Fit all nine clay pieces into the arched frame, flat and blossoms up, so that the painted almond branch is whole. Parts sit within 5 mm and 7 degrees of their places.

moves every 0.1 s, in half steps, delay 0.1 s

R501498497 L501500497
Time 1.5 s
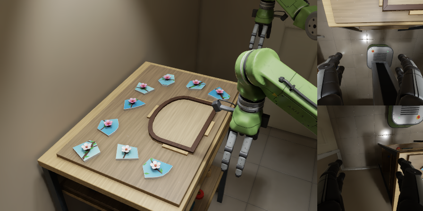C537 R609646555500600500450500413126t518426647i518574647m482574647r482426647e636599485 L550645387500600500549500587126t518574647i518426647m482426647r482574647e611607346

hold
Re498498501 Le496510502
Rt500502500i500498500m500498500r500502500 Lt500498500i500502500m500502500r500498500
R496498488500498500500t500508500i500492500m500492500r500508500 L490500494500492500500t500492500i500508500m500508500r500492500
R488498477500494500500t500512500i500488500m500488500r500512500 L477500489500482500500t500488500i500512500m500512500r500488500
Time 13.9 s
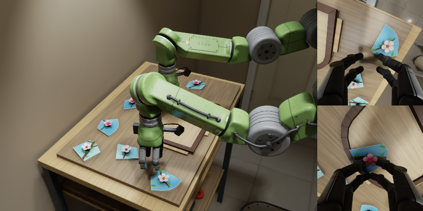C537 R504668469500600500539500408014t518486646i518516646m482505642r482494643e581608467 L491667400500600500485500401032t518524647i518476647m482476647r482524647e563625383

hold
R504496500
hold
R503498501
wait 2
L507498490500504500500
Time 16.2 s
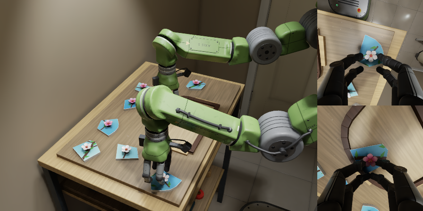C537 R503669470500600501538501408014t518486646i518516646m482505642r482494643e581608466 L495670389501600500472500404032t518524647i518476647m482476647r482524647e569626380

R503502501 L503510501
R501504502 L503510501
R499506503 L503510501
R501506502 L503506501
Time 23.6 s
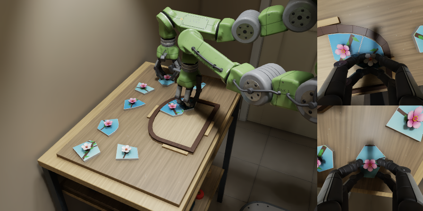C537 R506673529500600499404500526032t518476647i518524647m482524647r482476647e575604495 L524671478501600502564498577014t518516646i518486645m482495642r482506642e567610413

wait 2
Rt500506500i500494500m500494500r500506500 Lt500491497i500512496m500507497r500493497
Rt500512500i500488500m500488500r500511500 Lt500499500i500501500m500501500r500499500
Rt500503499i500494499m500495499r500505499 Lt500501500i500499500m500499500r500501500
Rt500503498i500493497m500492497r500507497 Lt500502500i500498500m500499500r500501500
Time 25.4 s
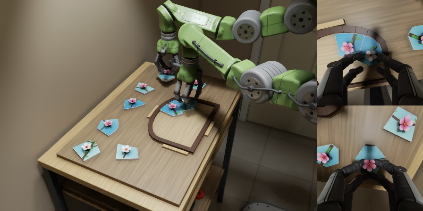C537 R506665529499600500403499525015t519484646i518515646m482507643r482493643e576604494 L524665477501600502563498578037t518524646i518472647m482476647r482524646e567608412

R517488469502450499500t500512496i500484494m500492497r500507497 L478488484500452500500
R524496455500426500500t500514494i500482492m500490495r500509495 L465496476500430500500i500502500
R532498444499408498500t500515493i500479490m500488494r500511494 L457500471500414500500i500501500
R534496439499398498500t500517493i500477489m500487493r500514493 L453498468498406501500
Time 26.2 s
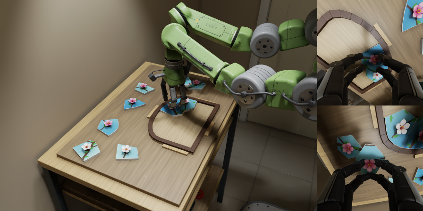C537 R518662509499600500444500417014t519484646i518514645m482505642r482494642e589612483 L507663467500600502455499589033t518524646i518476646m482476647r482524646e560610410

R534498439499392498500 L451500467498400501500
R534500439500392500500 L451498469500398500500
R535500436500394500500 L451498469500400500500
R535498436499394498500 L451498469500400500500
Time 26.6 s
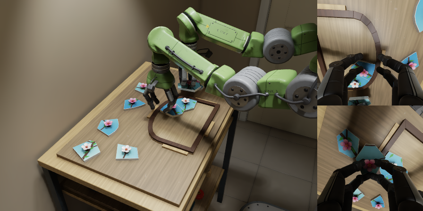C537 R525662496499600500520500402014t519485646i518514645m482505642r482494642e597613476 L496663461500600501406500535033t518524646i518476646m482476647r482524646e555611410

R534498439499392498500 L453498468500400500500
R534500439499392498500 L451498469500400500500
R534500439500392500500 L451498469498400501500
R534498439500392500500 L451498469498398501500
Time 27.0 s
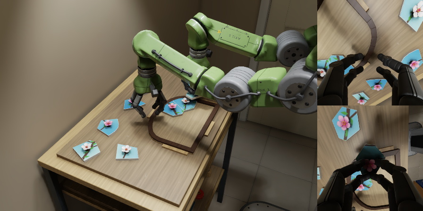C537 R532662483500600500584500446014t519485646i518514645m482505642r482494642e606613470 L485663454500600500407500462033t518524646i518476646m482476647r482524646e548611409

R536498438499392498500 L453498468501398502500
R536500438499394498500 L453498468501400502500
R536500438499392498500e536468487 L453498468500400500500e479496498
R534498439499392498500e532476488 L451498469500400500500
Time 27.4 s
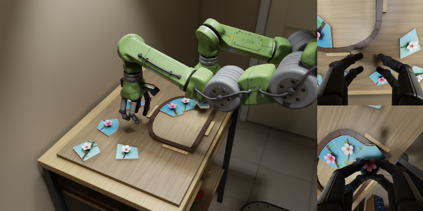C537 R539662470500600500597500523014t519485646i518514645m482505642r482494642e614612466 L475663447500600500458500409033t518524646i518476646m482476647r482524646e541610408

R533498442497396499500e528496490 L451496469500402500500e463480495
R532500444498402501500e525508493 L456498469500406500500e468470492
R527500453500416500500e520500496 L464498477501422502500
R523506464499438498500e512508497 L477506482501442502500e488494497
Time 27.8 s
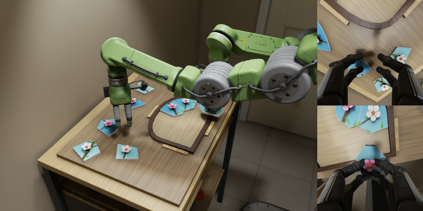C537 R546662457500600500555500583014t519485646i518514645m482505642r482494642e621609464 L464663441501600500527500404033t518524646i518476646m482476647r482524646e534606406

R515508478499462498500e504512498 L484506489501464502500e489490496
R507512490498482501500e502512499 L493508494501482502500e496490500
R504512498 L500510500e500498500
R503510501 L504510500e500504500
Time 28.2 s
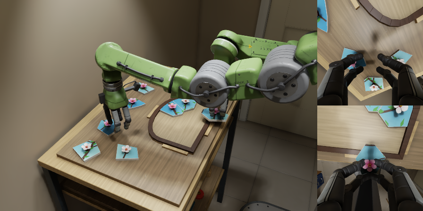C537 R548665453500600500533500594014t519485646i518514645m482505642r482494642e624611463 L461665439500600500549500413033t518524646i518476646m482476647r482524646e531604405

R503508501 L503506501e497502503
R500502500500500500500
R502498499
hold
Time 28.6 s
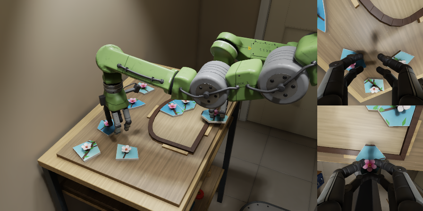C537 R548666453500600500533500594014t519485646i518514645m482505642r482494642e624612463 L461666439500600501549501413033t518524646i518476646m482476647r482524646e531605405

L504498498
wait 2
R501500502
hold
R503500501
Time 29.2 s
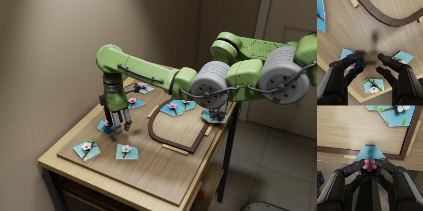C537 R548666454501600500533500594014t519485646i518514645m482505642r482494642e624612463 L461666439500600501548501413033t518524646i518476646m482476647r482524646e531605405

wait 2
B501500500
B508500500
B520500500
B531500500
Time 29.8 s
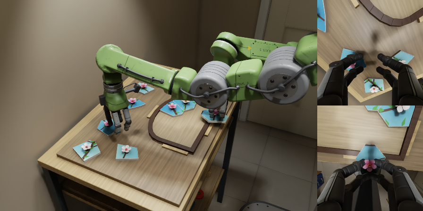C537 R548666454500600500533500594014t519485646i518514645m482505642r482494642e623612464 L461666439500600501548501413033t518524646i518476646m482476647r482524646e530605406

B536500500
B533500500
B524500501
hold
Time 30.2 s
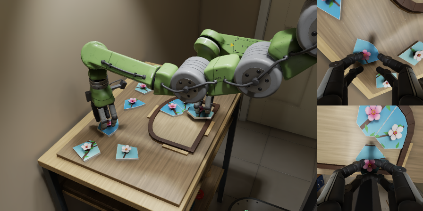C537 R534667461501600500533500594014t519485646i518514645m482505642r482494642e610612470 L447667446500600500548500413033t518524646i518476646m482476647r482524646e518605412

Ri501477489
hold
hold
hold
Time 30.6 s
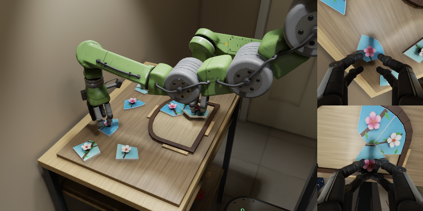C537 R533666461500600500533500594014t519485646i518514645m482505642r482494642e609612471 L446665446499600501549501413033t518524646i518476646m482476647r482524646e517606413

hold
hold
hold
Ri501477490
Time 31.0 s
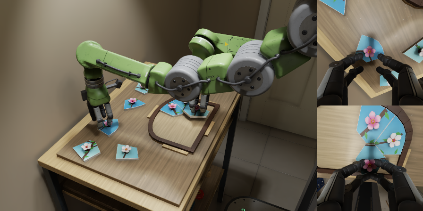C537 R532667462501600500533500594014t519485646i518514645m482505642r482494642e608612471 L445667447500600500549500413033t518524646i518476646m482476647r482524646e516605413

Ri501477490
Ri501477489
R500504500i501477489 L500504500
R498508501i501477489 L497508499
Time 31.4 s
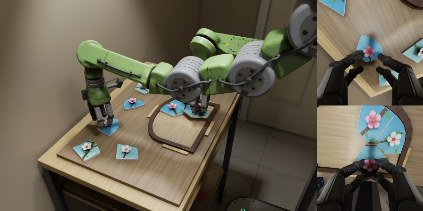C537 R533666461500600500533500594013t519485646i518514646m482505642r482494642e609612471 L446666446500600501549501413033t518524646i518476646m482476647r482524646e516605413

R499508503i501477489 L499508498
R503506501i501477489 L502506499
R505504498i501477489 L505504498
R505504498i501477489 L505502498
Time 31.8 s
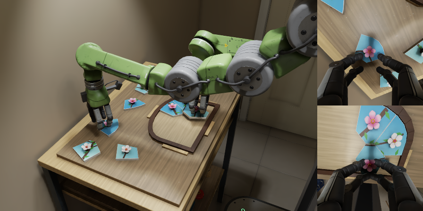C537 R532668461501600500533500594013t519485646i518514646m482505642r482494642e609613471 L445668446500600501549500413033t518524646i518476646m482476647r482524646e516605413

Ri501477489
Ri501477489
Ri501477489
Ri502477489
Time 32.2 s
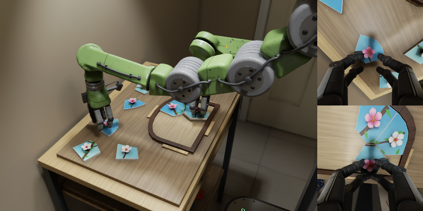C537 R533669461500600500533500594013t519485646i518514646m482505642r482494642e609613471 L446668446500600501549501413033t518524646i518476646m482476647r482524646e516605413

Ri502477489
Ri502477489
Ri502477489 L504498500
Ri502477489 L505498502
Ri502477489
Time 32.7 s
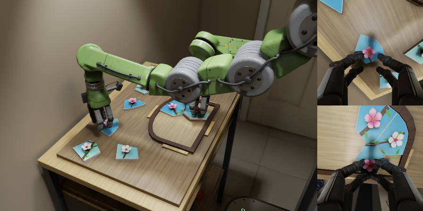C537 R533669461500600500533500594013t519485646i518514646m482505642r482494642e609613471 L446669446500600501549501413033t518524646i518476646m482476647r482524646e516605413

Ri502477489
Ri502477489
Ri502477489
Ri502477489 L500498500
R501500502498498501500i502477489 L497502503
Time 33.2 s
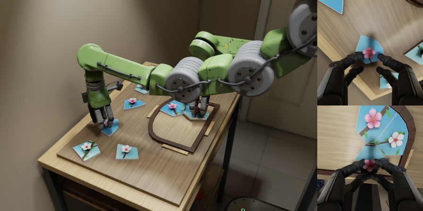C537 R533669461500600500533500594013t519485646i518514646m482505642r482494642e609613471 L446669447500600501549501413033t518524646i518476646m482476647r482524646e516606413

R501502502496496502500i502477489 L497506503
R501502502i502477489 L501508502
R502504499i502477489 L500508500
R502506499i502477489 L502510499
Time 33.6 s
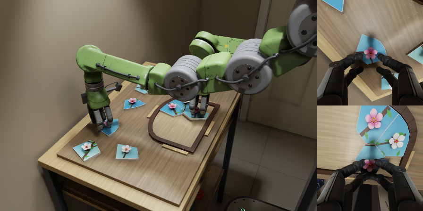C537 R532669462500600498531502595013t519485646i518514646m482505642r482494642e609614471 L445670447500600501549501413033t518524646i518476646m482476647r482524646e515605413

R502508499i502477489 L504510498
R503508501i502477489 L504510500
R503506501i502477489
R502504499i502477489 L502500499
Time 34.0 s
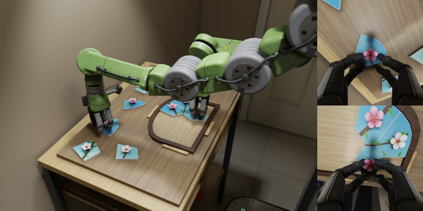C537 R532671461500600498531502595013t519485646i518514646m482505642r482494642e609614471 L445673447500600501549501413032t518524646i518476646m482476647r482524646e515605413

R502502499i502477489
Ri502477489
Ri502477489
Ri502477489
Rt499515493i502479490m500487493r500513493 Li500501500m500502499r500499500
Rt500507497i501490496m500494497r500506497 Lt500494500i500506500m500508499r500494500
Rt500499500i500500501m500500501r500500501 Lt500489500i500511500m500512500r500488500
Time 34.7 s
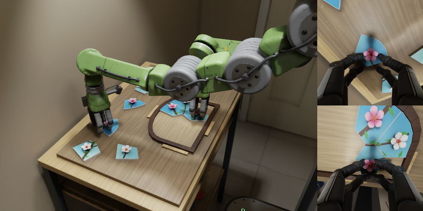C537 R532672461500600498531502595013t519485646i518514645m482505642r482494642e609615471 L445673447500600501549501413032t518524646i518476646m482476647r482524646e515605413

Ri500501500m500501500r500499500 Lt500489500i500511500
Rt500499500i500502500m500502500r500499500 Lt500495499i500508498m500507498r500492498
R502502499t500499500i500502500m500502499r500498499 Lt500491495i500515493m500514493r500487493
Rt500496500i500504500m500503500r500497500 Lt500485492i500524488m500521488r500480489
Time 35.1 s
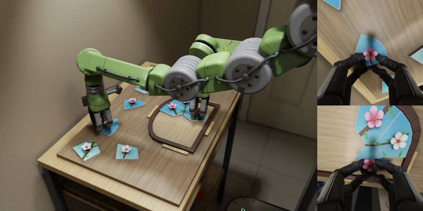C537 R532671461500600498531502595017t519483646i518516646m482507643r482492643e609615471 L445673447500600501549501413017t518516647i518484647m482487646r482513646e515605413

Rt500492500i500508501m500511502r500489502
Rt500490500i500510501m500513503r500487503 Lt500483493i500524489m500515493r500485493
Rt500491501i500511502m500512503r500488503
Rt500496501i500510502m500508502
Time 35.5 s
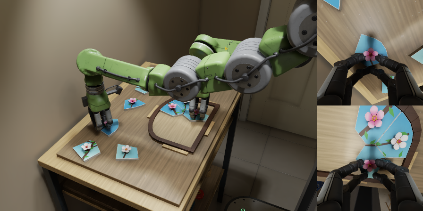C537 R532672461500600498531502595028t519476646i518520645m482516644r482484645e609615471 L445673447500600500549501413014t518516645i518486645m482495642r482506642e515605413

R503492501t500502500i500509502r500496501 L503488501
R503480501t500504500i500508502m500504501 L503474501
R501464502i500501501 L503458501
R501456502500502500500i500496499m500501500 L505450498499502498500
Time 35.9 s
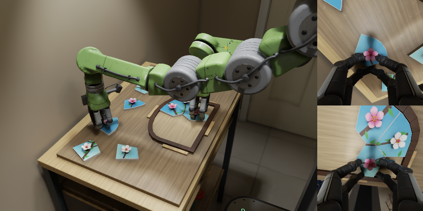C537 R532670461500600498531502595039t519474646i518529647m482523646r482477646e609614471 L445671447500600501549501413014t518515646i518486645m482495643r482506642e515605413

R491464508500508500500i500495499 L514456498499514498500
R477480521502514499500i500496499 L530474500500532500500
R457490536502526499500 L553490501498556501500
R437496551500538500500 L572498499498580501500
